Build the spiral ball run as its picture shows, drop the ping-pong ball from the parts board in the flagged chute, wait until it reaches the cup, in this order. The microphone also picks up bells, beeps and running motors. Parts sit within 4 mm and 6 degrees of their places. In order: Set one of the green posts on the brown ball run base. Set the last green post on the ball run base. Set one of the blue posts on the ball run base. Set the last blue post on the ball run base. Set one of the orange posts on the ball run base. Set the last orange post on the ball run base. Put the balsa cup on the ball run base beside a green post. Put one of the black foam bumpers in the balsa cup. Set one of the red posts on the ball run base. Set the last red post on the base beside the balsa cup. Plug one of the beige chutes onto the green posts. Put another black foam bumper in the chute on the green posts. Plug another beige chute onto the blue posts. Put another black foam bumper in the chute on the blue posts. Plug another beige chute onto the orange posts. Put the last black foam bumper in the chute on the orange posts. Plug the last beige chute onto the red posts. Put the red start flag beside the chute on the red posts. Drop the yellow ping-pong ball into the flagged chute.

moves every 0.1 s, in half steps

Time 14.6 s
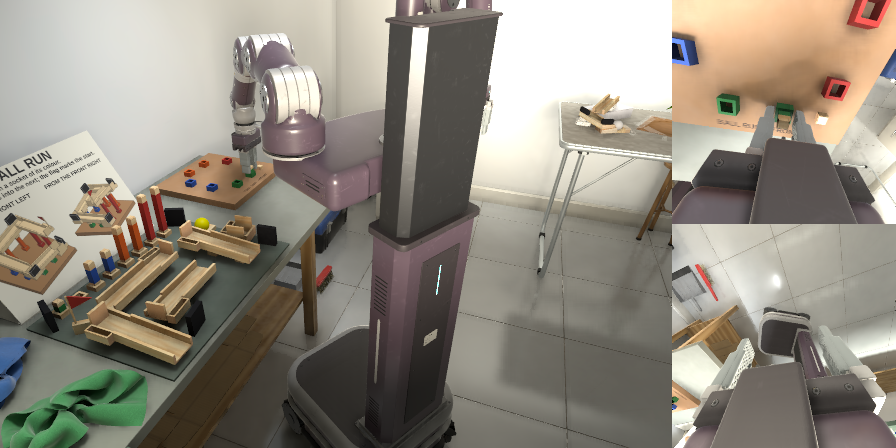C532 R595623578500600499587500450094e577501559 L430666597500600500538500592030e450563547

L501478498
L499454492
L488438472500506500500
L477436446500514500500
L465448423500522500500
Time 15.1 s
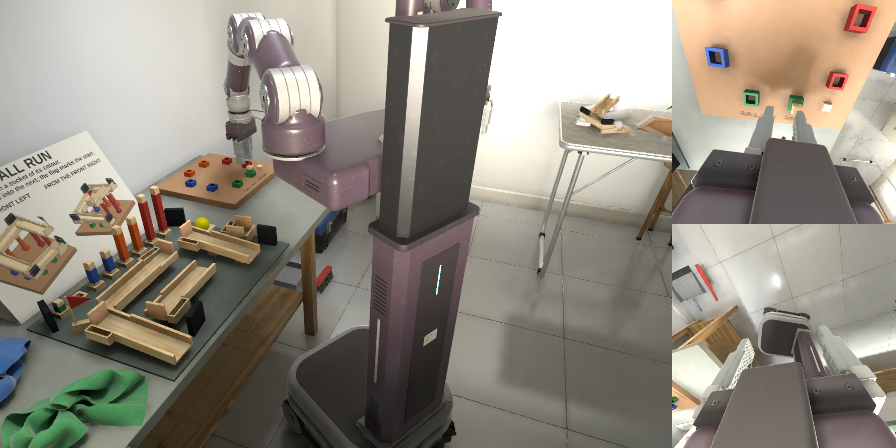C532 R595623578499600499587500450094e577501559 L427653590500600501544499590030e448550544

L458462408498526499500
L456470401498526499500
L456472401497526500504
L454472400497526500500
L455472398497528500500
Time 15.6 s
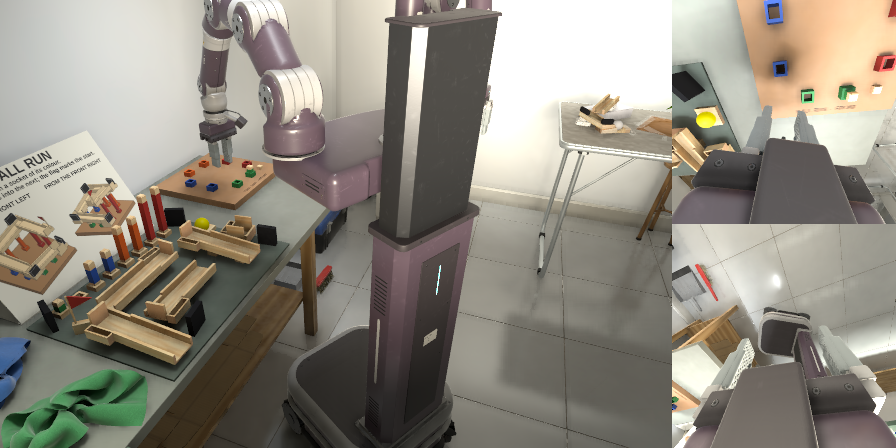C532 R595623578499600499587500450094e577501559 L415646566500600501564499577034e441534531

L455472398497528500500
L457472399497526500500
L454472400498526499500
L456472401498526499500
L456472401497526500500
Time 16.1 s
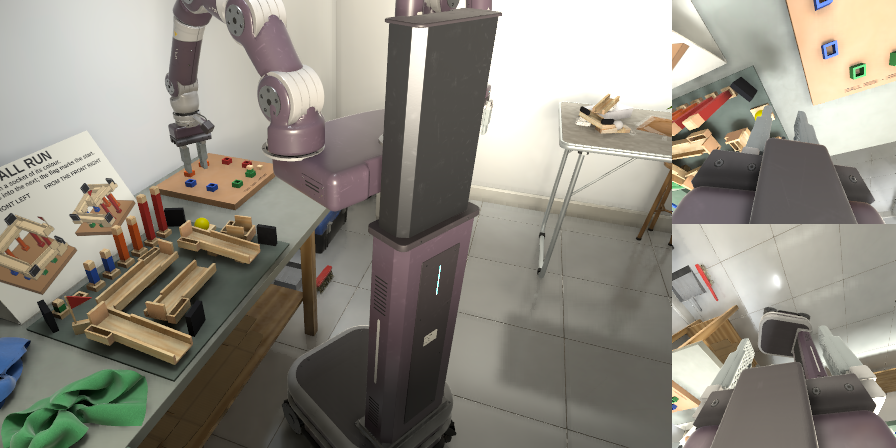C532 R594623577500600499587500450094e577501559 L403638541500600501581499559034e433524515

L454472400497528500500
L454474400497528500500
L455478398499528502500
L455486398499526502500
L454492397497528500500
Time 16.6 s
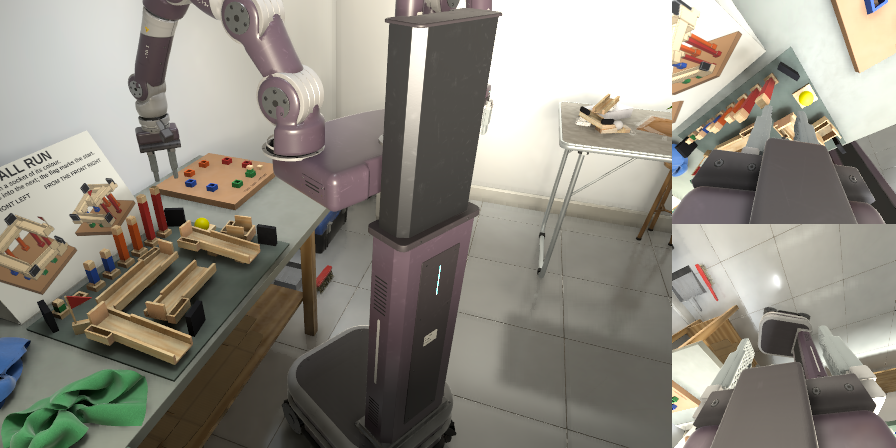C532 R594623577499600499587500450094e577501559 L391633515500600501593499538034e428518499

L452498399497528500500
L452502399497528500500
L454512400497526500500
L454522400497526500500
L456530401497526500500
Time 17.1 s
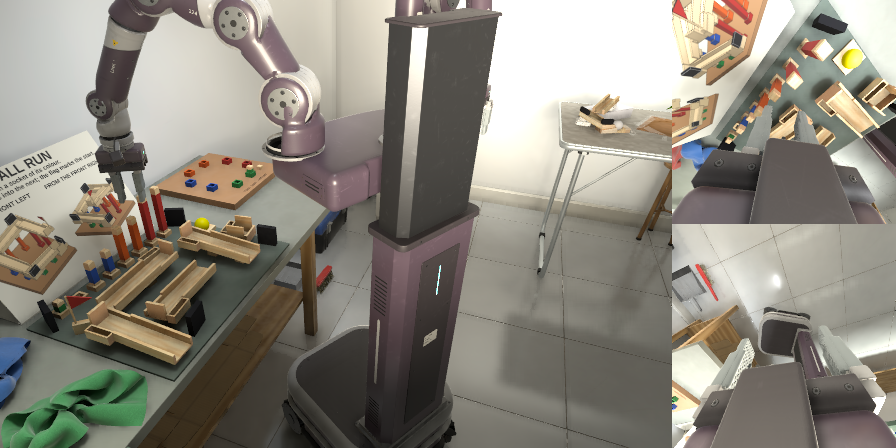C532 R594623577499600499587500450094e577501559 L379636490501600501599499514034e420521484

L456534404497526500500
L456538404499528502500
L456538404499526502500
L456538404499526502500
L455538405499526502500
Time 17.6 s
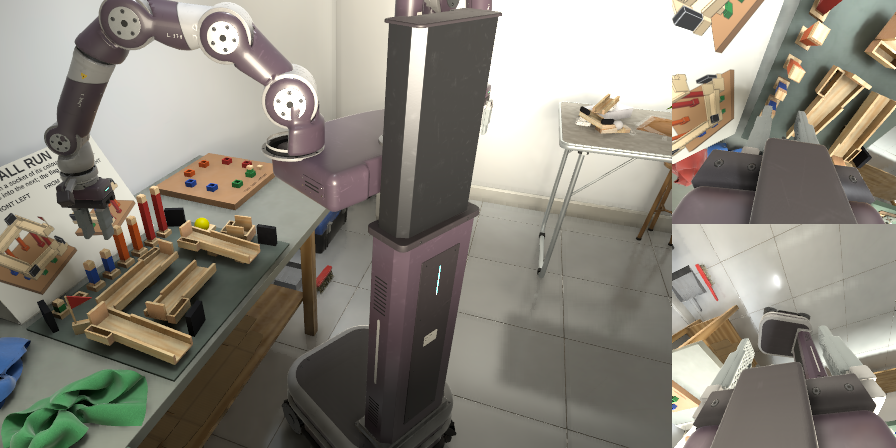C532 R594623577499600499587500450094e577501559 L368646465501600501599499490034e412532470

L455538405497526500500
L456538404496526502500
L458536405498526503500
L459536411499524502500
L467532427499520502500
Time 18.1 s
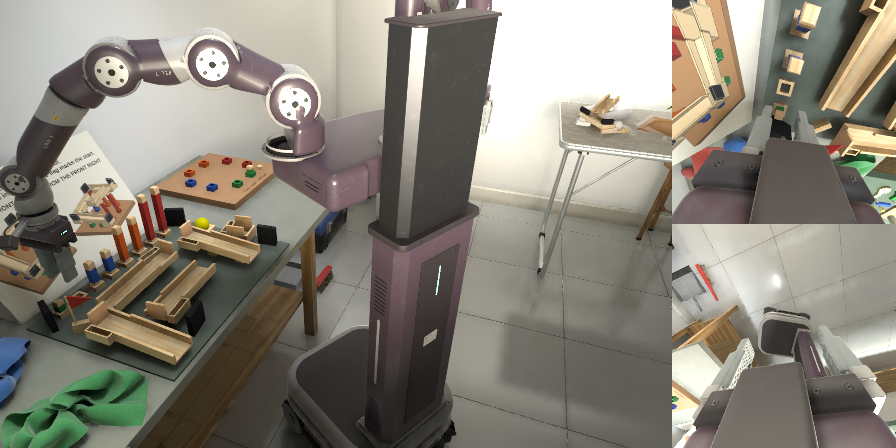C532 R594623577500600499587500450094e577501559 L356656442501600501595499468034e406549456

L478526449499514502500
L488512472
hold
hold
L502500501499500502500
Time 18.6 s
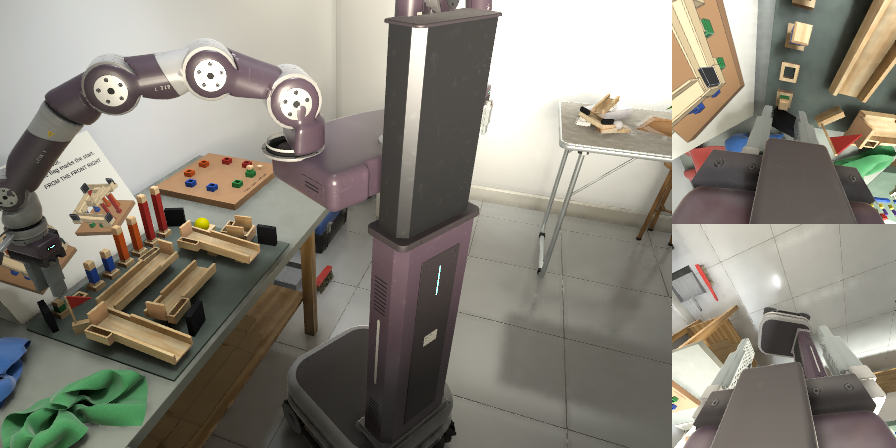C532 R594623577500600499587500450094e577501559 L354659437500600501593500464034e405556452

hold
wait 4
L502496501
hold
hold
hold
